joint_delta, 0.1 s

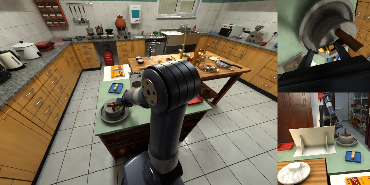R joints -8 19 111 26 20 -2, 494 92 106, 49 22 -84, 13 94 32, 68. Torso joints 424. Base. Head -20 42. Camera 19 125 656, 70 -25 -67, -34 -94 0

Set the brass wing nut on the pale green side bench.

R501502501504498495500 B500500500
